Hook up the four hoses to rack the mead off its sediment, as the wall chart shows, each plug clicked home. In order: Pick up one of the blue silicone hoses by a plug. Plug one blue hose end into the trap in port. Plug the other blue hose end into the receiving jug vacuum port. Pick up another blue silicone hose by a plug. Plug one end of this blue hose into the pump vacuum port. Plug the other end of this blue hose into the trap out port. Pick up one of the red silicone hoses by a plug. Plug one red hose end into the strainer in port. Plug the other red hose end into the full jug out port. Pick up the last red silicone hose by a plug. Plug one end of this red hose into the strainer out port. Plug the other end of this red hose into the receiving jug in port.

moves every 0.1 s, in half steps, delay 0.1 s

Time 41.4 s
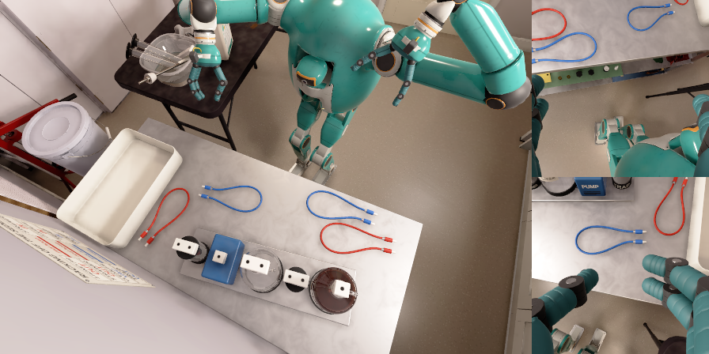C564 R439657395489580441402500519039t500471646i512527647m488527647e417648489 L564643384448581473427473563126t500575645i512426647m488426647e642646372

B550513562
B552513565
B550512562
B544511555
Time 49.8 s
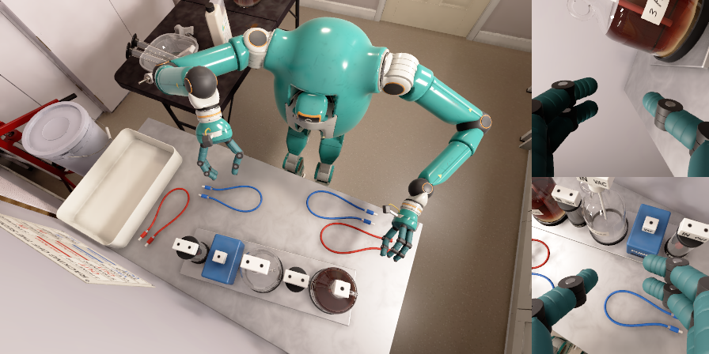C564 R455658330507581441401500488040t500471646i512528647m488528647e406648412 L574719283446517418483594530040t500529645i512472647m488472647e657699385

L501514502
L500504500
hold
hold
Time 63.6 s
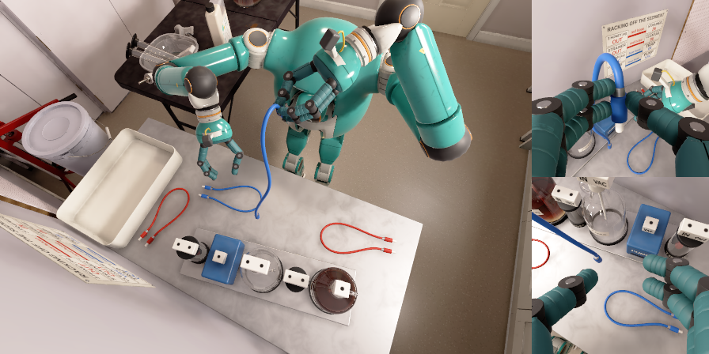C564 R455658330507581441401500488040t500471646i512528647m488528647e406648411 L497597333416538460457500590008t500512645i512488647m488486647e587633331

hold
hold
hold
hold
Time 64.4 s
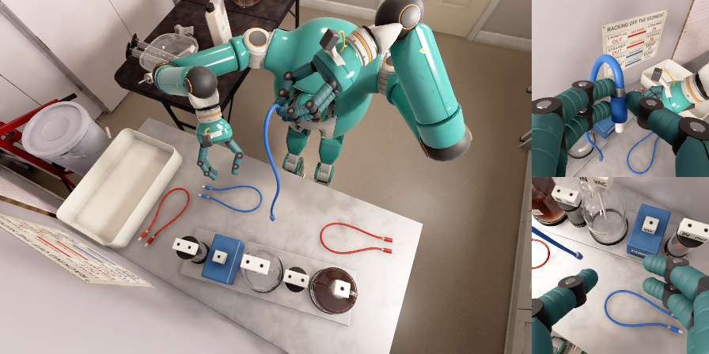C564 R455658330507581441401500488040t500471646i512528647m488528647e406648411 L497597333416538460457500590008t500512645i512488647m488486647e587633331

hold
hold
hold
hold
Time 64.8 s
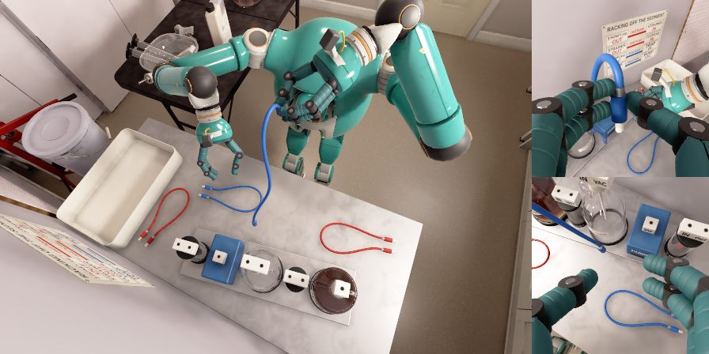C564 R455658330507581441401500488040t500471646i512528647m488528647e406648411 L497597333416538460457500590008t500512645i512488647m488486647e587633331

hold
hold
hold
hold
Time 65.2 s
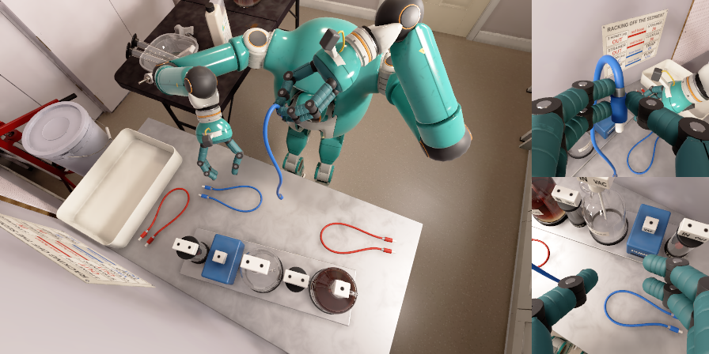C564 R455658330507581441401500488040t500471646i512528647m488528647e406648411 L497597333416538460457500590008t500512645i512488647m488486647e587633331

hold
hold
hold
hold
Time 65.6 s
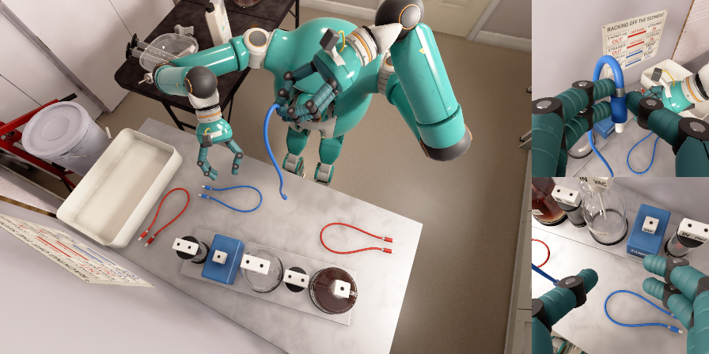C564 R455658330507581441401500488040t500471646i512528647m488528647e406648411 L497597333416538460457500590008t500512645i512488647m488486647e587633331

hold
hold
hold
hold
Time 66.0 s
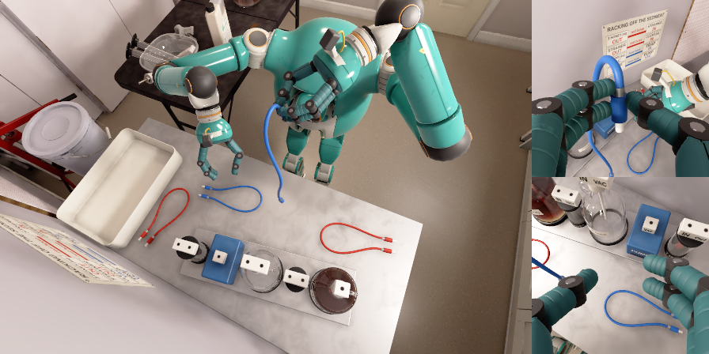C564 R455658330507581441401500488040t500471646i512528647m488528647e406648411 L497597333416538460457500590008t500512645i512488647m488486647e587633331

hold
hold
hold
hold
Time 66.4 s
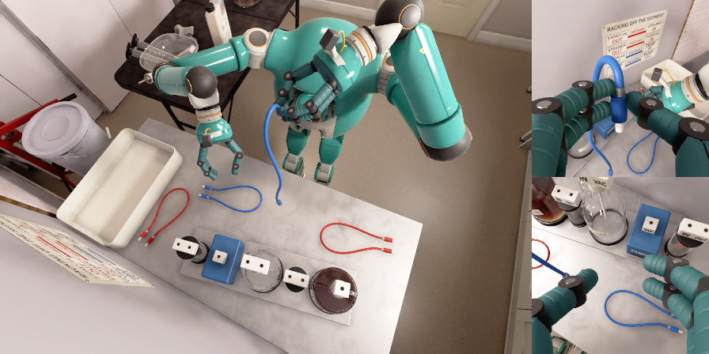C564 R455658330507581441401500488040t500471646i512528647m488528647e406648411 L497597333416538460457500590008t500512645i512488647m488486647e587633331

hold
hold
hold
hold
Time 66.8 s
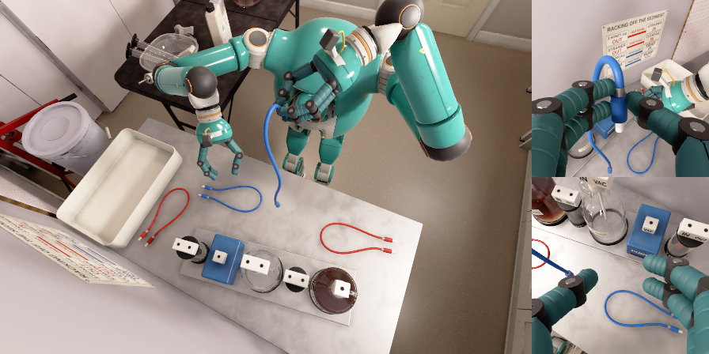C564 R455658330507581441401500488040t500471646i512528647m488528647e406648411 L497597333416538460457500590008t500512645i512488647m488486647e587633331

hold
hold
hold
hold
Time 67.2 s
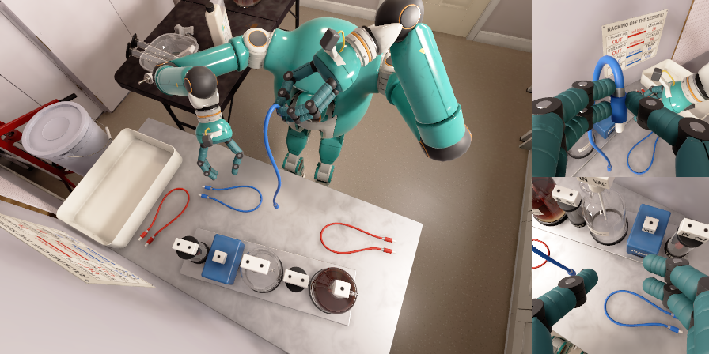C564 R455658330507581441401500488040t500471646i512528647m488528647e406648411 L497597333416538460457500590008t500512645i512488647m488486647e587633331

hold
hold
hold
hold
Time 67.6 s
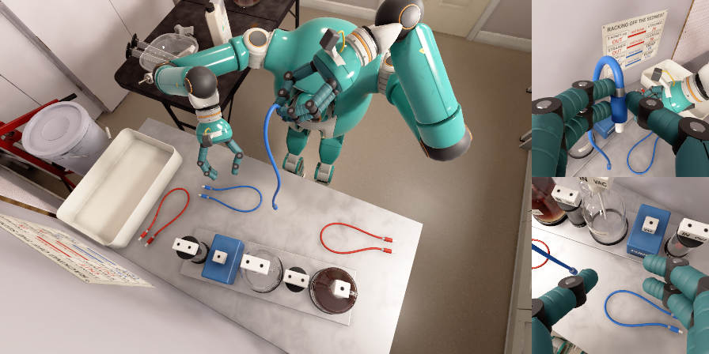C564 R455658330507581441401500488040t500471646i512528647m488528647e406648411 L497597333416538460457500590008t500512645i512488647m488486647e587633331

hold
hold
hold
hold
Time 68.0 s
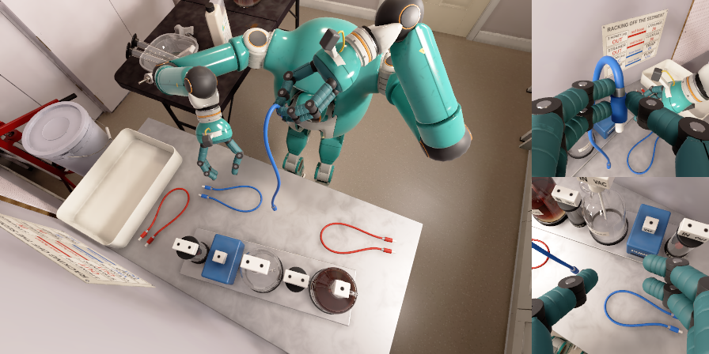C564 R455658330507581441401500488040t500471646i512528647m488528647e406648411 L497597333416538460457500590008t500512645i512488647m488486647e587633331

hold
hold
hold
hold
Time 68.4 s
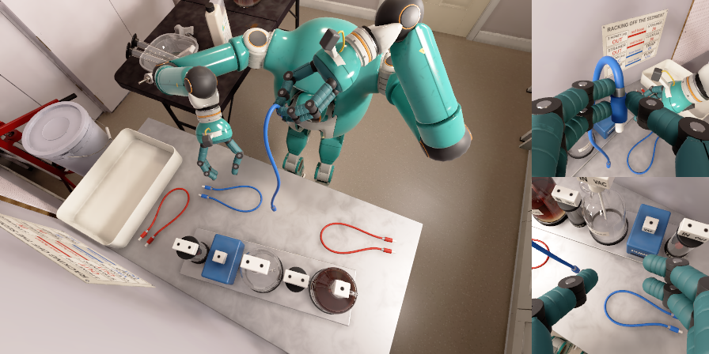C564 R455658330507581441401500488040t500471646i512528647m488528647e406648411 L497597333416538460457500590008t500512645i512488647m488486647e587633331

hold
hold
hold
hold
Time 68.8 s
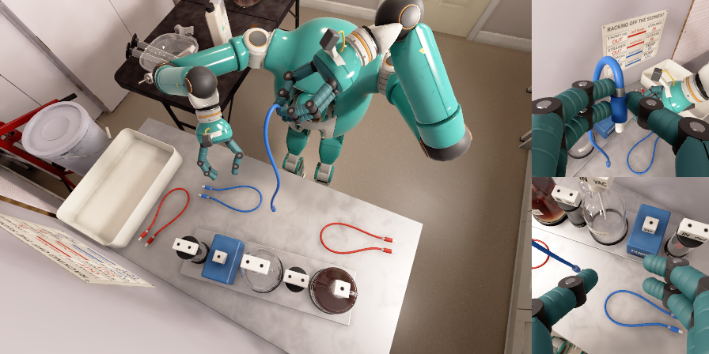C564 R455658330507581441401500488040t500471646i512528647m488528647e406648411 L497597333416538460457500590008t500512645i512488647m488486647e587633331

hold
hold
R508522498495498503500t500497500i500503500m500503500
R517546493488494509500
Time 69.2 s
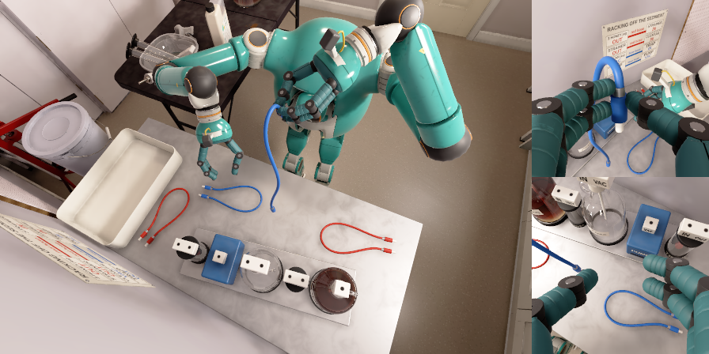C564 R456660330506580440401499488040t500471646i512528647m488528647e406649412 L497597333416538460457500590008t500512645i512488647m488486647e587633331

R520564490483492513500
R522574490480490511500
R528586497477494506500
R532592504473500501500
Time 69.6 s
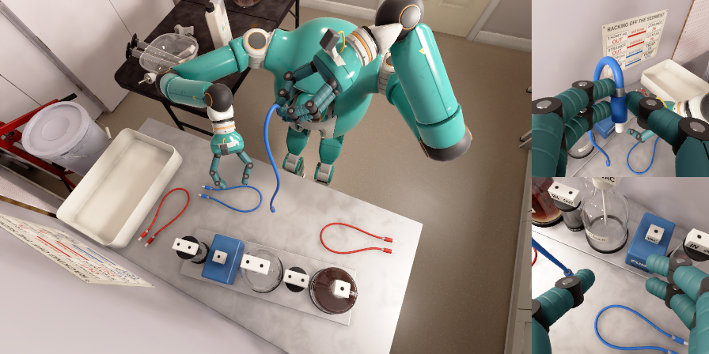C564 R460673328504572431402489483045t500468646i512531647m488531647e404656413 L497597333416538460457500590008t500512645i512488647m488486647e587633331

R536586511471508493500
R538576519474516486500
R537562523477520483500
R535550522479522483500e529600494
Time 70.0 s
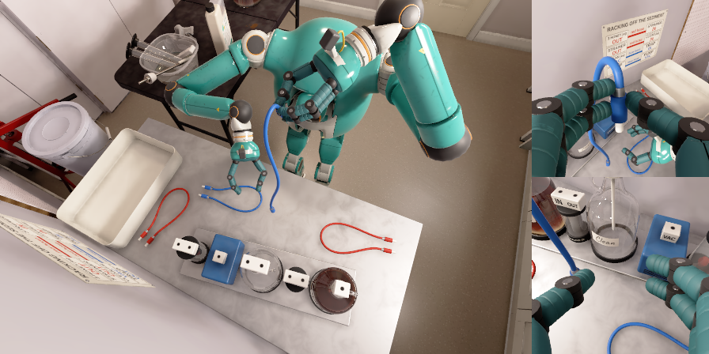C564 R470693332502555417400495494045t500468646i512531647m488531647e405678416 L497597333416538460457500590008t500512645i512488647m488486647e587633331

R535542522481524482500e546616488
R537538523481526482500e560618486
R539536523480528487500e577620488
R542532518479526491500e590618495
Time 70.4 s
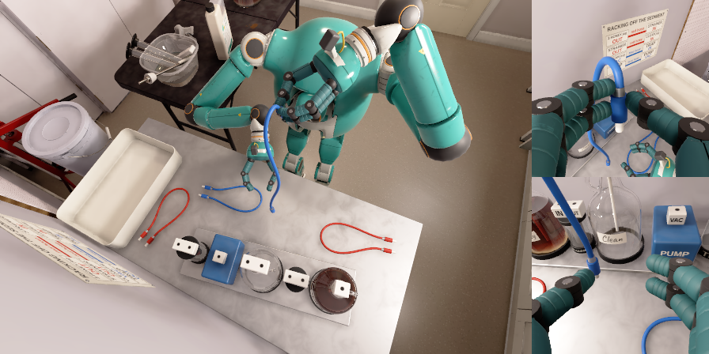C564 R478701337492542410401508513045t500468646i512531647m488531647e417704413 L497597333416538460457500590008t500512645i512488647m488486647e587633331

R543532513475522498500e588602505
R541530506472518505500e577584517
R532522498471510514500e556560524
R525520493472504518500e534544534
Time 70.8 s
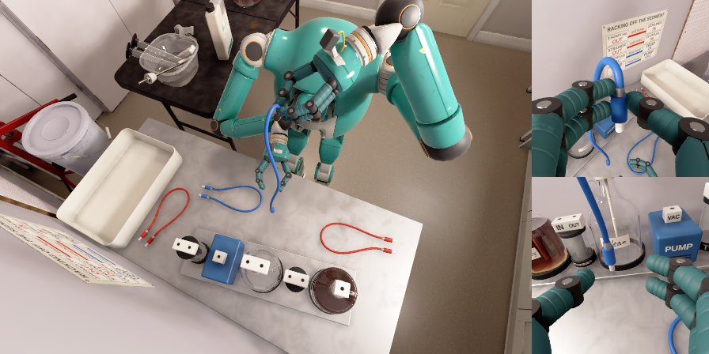C564 R486706338480526406403511523045t500468646i512531647m488531647e431720415 L497597333416538460457500590008t500512645i512488647m488486647e587633331

R521524492476500517500e525540541
R519526493479500514500e523536541
R513530488482500509500e527534538
R507528481485502504500e527530532
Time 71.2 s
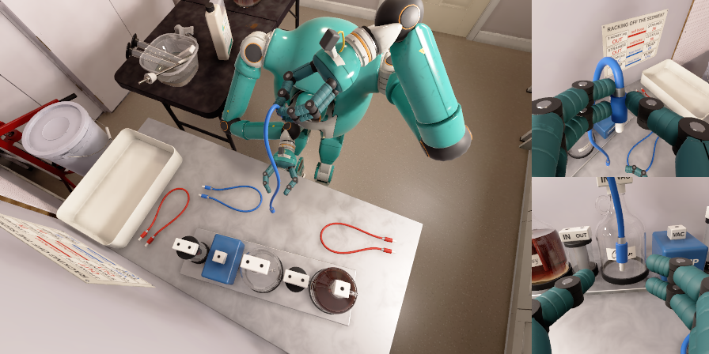C564 R491711337478507403403504523045t500468646i512531647m488531647e439729423 L497597333416538460457500590008t500512645i512488647m488486647e587633331

R503518487e517518518
hold
R500500500
hold
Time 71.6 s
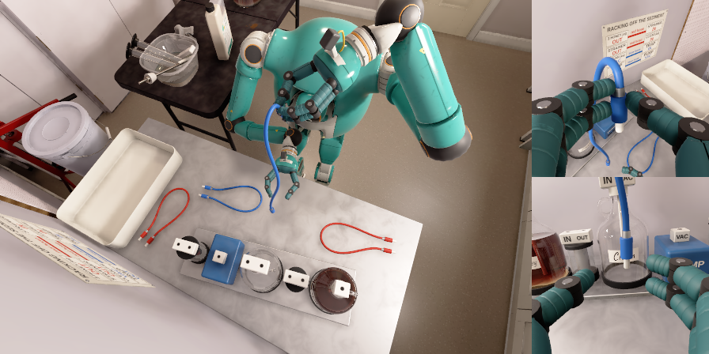C564 R491714334477501403403504523045t500468646i512531647m488531647e442733427 L497597333416538460457500590008t500512645i512488647m488486647e587633331

R499500496t500505500i500495500m500495500
R489492480498500499500e504502501
R480484464495500497500t500505500i500494500m500494500e511506503
R477484454t500506500i500494500m500494500e515506500
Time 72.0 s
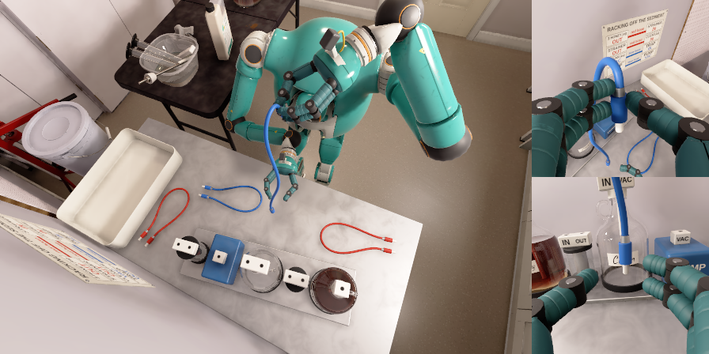C564 R489712330477500403403506523037t500473646i512526647m488526647e444734427 L497597333416538460457500590008t500512645i512488647m488486647e587633331

R479486454498500499500t500503500i500498500m500498500e517504493
R486492462498500501500t500506499i500495499m500495499e515504494
R493498473t500502500i500497500m500497500e514504496
R496500486t500508497i500493498m500493498e508502498
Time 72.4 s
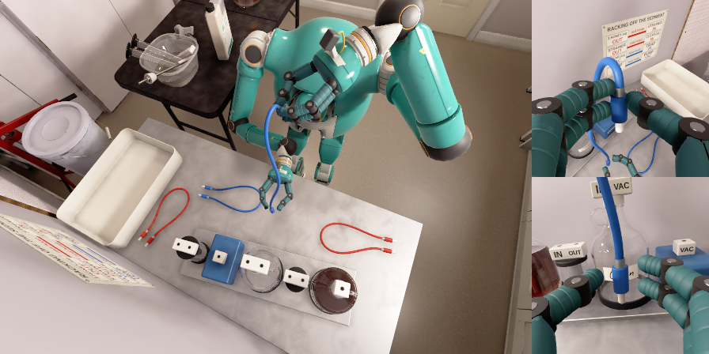C564 R486710322477499403403506523028t500477645i512522647m488522647e446734426 L497597333416538460457500590008t500512645i512488647m488486647e587633331

R499500496t500501500i500499500m500499500
Rt500499500
Rt500501501i500498501m500498501
Rt500503501i500496501m500496501
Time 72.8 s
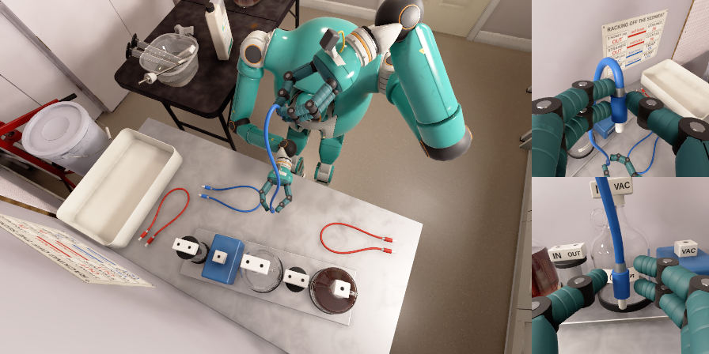C564 R486710321477499403403506523023t500479645i512520646m488520646e447735426 L497597333416538460457500590008t500512645i512488647m488486647e587633331

hold
Rt500504500i500495500m500495500
Rt500505500i500494500m500494500
Rt500505500i500494500m500494500
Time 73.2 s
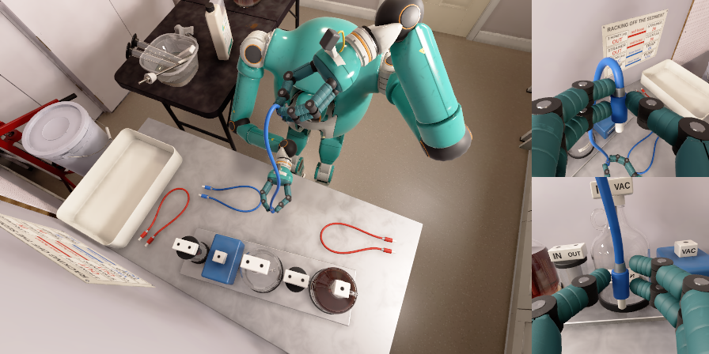C564 R486710321477499403403506523015t500483645i512515647m488515647e447735426 L497597333416538460457500590008t500512645i512488647m488486647e587633331

Rt500499500i500494500m500499500
Rt500504498i500497498m500496498
Rt500512495i500492496m500490496
Rt500521490i500488493m500485493
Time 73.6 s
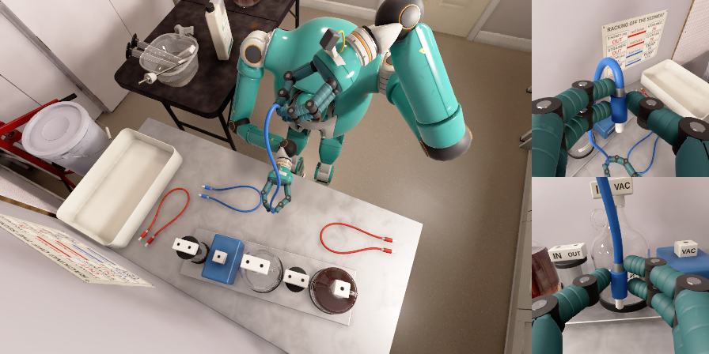C564 R486710321477499403403506523011t500484646i512511647m488513647e447734426 L497597333416538460457500590008t500512645i512488647m488486647e587633331

Rt500522489i500484492m500483492
Ri500484493
hold
Rt500520490
